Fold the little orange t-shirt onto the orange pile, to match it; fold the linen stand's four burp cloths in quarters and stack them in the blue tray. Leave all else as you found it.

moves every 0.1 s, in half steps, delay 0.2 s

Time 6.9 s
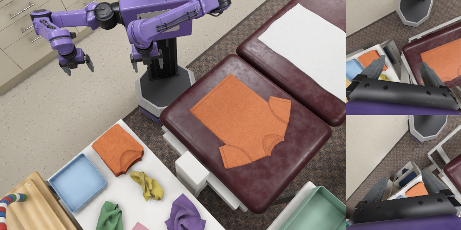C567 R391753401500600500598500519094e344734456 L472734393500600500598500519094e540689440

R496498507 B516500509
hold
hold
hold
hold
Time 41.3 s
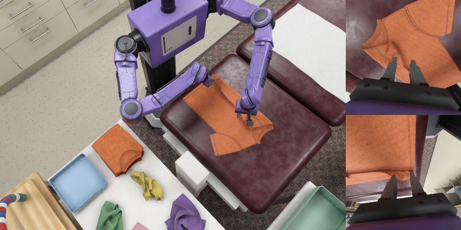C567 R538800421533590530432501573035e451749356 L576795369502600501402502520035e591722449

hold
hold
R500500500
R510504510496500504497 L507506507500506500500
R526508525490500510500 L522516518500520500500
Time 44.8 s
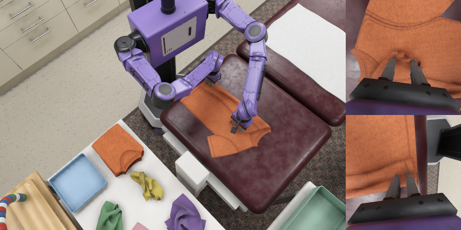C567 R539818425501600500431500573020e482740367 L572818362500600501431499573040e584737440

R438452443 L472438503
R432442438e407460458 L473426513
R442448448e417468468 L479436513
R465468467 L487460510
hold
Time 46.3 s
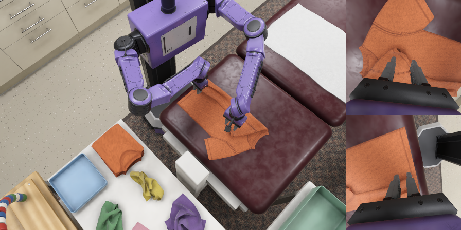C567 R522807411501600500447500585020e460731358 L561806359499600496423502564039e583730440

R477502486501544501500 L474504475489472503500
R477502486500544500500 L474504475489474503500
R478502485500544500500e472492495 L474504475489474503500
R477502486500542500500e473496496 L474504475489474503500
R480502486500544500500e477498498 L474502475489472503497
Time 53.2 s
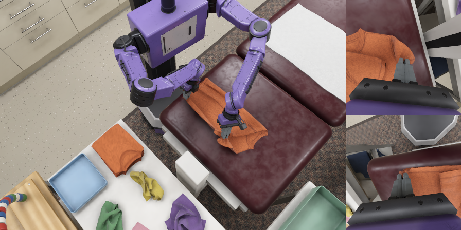C567 R508813405479596480570528566005e469719364 L554802346488589456406475475004e592735447

R512492511482500519500 L530478529492492523500
R513494512479500522500 L530490529492490526500
R513496515478500523500e576494559 L532500530491490527500
R515496517478500523500e574498562 L532504530491490527500
R513500515482500519500e561502555 L532514530492492523500
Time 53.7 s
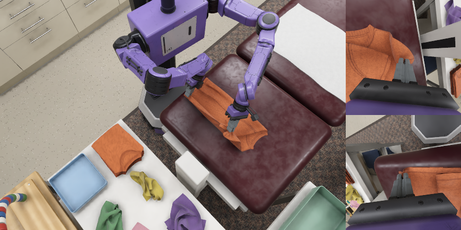C567 R511811407466588468564547560005e484715374 L561797352476583450414458471004e602738458

R512504511486500514500 L530526529495494517500
R509508508489500512500 L529536530496496513500
R509510508490500510500 L530538529497498511500
R509510508492500509500 L532538530496498510500
R510508510492500509500 L532538530497496511500
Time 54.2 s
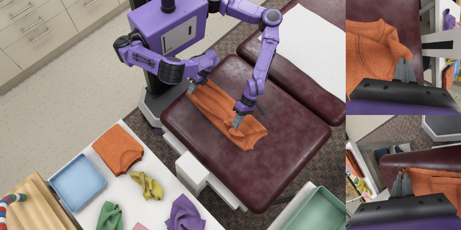C567 R513812410456580459558560555005e494715384 L567802359468577445422446470004e607745469

R510508510492500509500 L532540530495496511500
R509508508490500510500 L532538530495496511500
R509508508490500510500e525520526 L532538530496496510500
R509508508492500509500e522524521 L530536529497496511500
R506506506494500506500e514520514 L519526521
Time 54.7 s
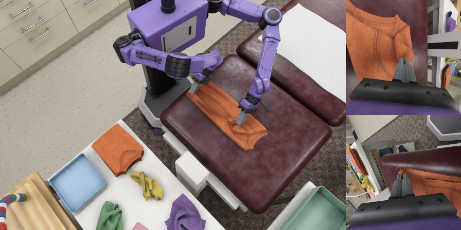C567 R515814412450573454554568550005e500718391 L575811365463572442427438470004e610751478

R503504503e507510507 L512514511
hold
hold
hold
R506500506e504508504 L503500503
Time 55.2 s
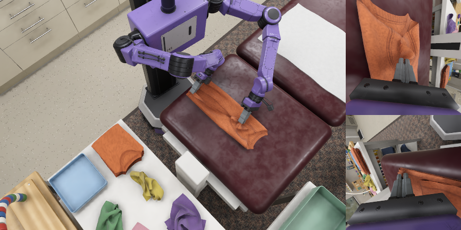C567 R516815413449571452552570549005e502720392 L577814368461571441430436469004e611754481

R510500510500500500516e506514503 L506500506500500500516
R507498507e503516497 L503494503
R500494500e495510487 L496490499
R496494496e494508486
R497496497501500499500 L494496497501500499500
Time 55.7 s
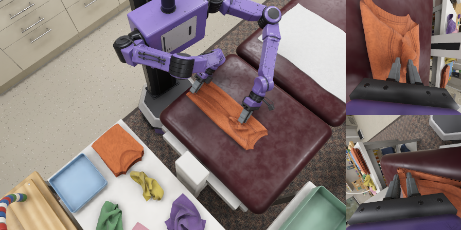C567 R518815414448571452552570549021e502722392 L578813368461571441430436469020e611754481

R501500501510500490500 L503500503507500493500
R507504507519500480500 L510504510514500486500
R511506508526500473500 L516504515519500480500
R513506510529500470500e449512432 L517506517522500477500
R513504510530500468500e443520429 L519506518524500475500
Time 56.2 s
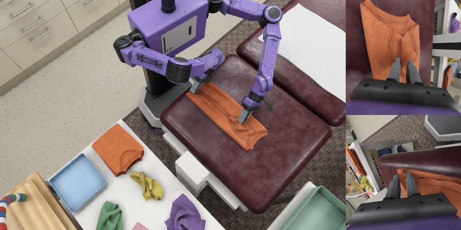C567 R518815414455579459558561554021e498723385 L579813369466577445426443465020e611750479

R512504511530500468500e438524429 L519506518524500475500
R513504510529500467500e436528434 L519504518524500475500
R513504512529500470500 L522504518521500478500
R516502515521500478500 L526502522515500484500
R519502518511500488500 L532502528
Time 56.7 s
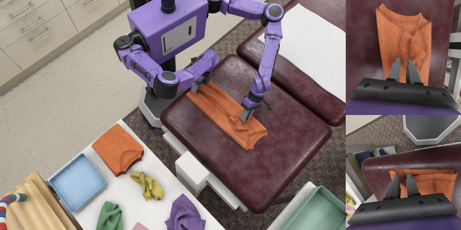C567 R521816416476595478569532565021e485728371 L583814373481589459417463458020e610743475

R523502522 L535498530
R525500524 L538498533
R525500524 L538498533
R520498519501498499500 L535496533503500500500
R510488510506490494500e494506494 L528484543513502495500
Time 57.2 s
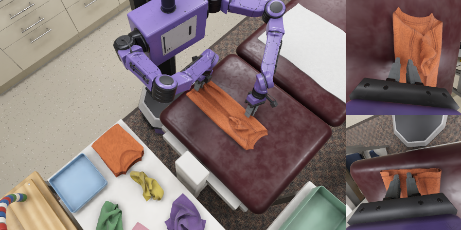C567 R526816421481597482570526566021e486729371 L590814379484591462416467456020e612741480

R497474500511482491500e467506474 L517468555522502491500
R489464492517474488500 L511456563529502487500
R484460488518472487500 L507450568532502487500
R484460488518470487500 L509448569534502485500
R486460489517472488500 L510450571534502485500
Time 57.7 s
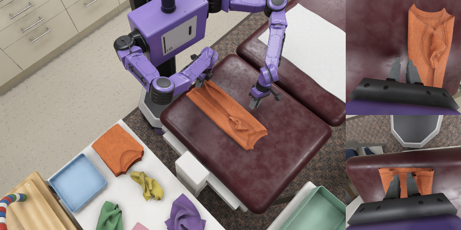C567 R526811421489599489562516577021e480730367 L594808391490596476414479454020e613734484

R486460489517472488500e431512465 L509448569535504486500
R487462490517472488500 L507452565535502486500
R489474492511480491500 L505464547525502491500
R494486494
hold
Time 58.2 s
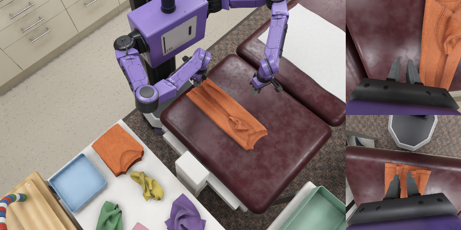C567 R523803419500600499546501589021e466732360 L596798404499600498412499452020e612725486

hold
L499500501501500499500
hold
hold
L500500500
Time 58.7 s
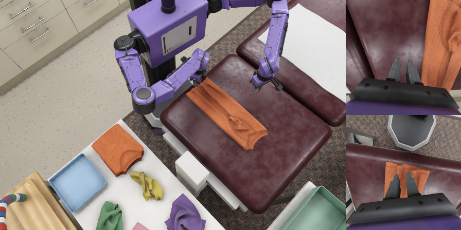C567 R523802418500600500545500589021e465732359 L596797406500600501412501453020e611724486

R500502500500492500500 L496502490500508500503
R498504496500480500500 L484506473500522500500
R496504493500468500500 L472508457500534500500
R494506489500462500500e487522493 L465510447500542500500
R494506489500460500503e487524493 L463510446500544500503
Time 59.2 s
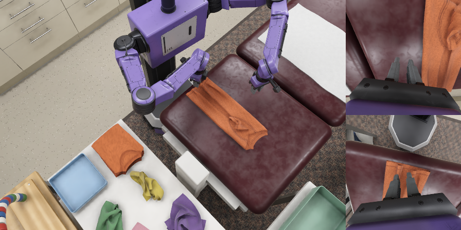C567 R522803418500600500537500593021e464732359 L594798402500600501408501462023e610724482

R496506490500460500500e489526495 L463510446499544501500
R496506490500458500500 L465510447499544501500
R496506490500458500500 L465510447499544501500
R496506490500460500500 L465510447500544500504
R496506490500460500500e489520495 L463510446500544500500
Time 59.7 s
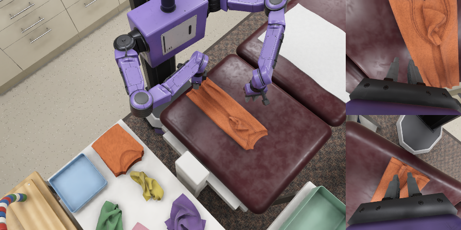C567 R521804416500600500507500600024e462737358 L587800391500600501400500494026e606724469

R496506490500460500503e489520497 L463510446500542500500
R496506490500460500500e489520497 L465510447499542501500
R497504489500460500500e489516497 L465508447497544500504
R496504490500460500500e484518496 L465510447497544500500
R496504490500458500500e484520496 L465510447499544499500
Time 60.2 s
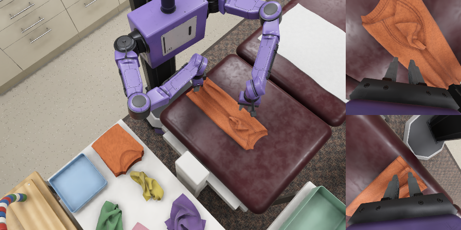C567 R520805413500600500477500597027e459741357 L579802379500600501403500526034e599726457

R496506490500458500500 L465510447500544500500
R496508490500460500503 L465514447500544500504
R496506490500460500500 L466510446499544501500
R496506490500460500500 L465510447499542501500
R496506490500460500500e487518499 L463510446500542500500
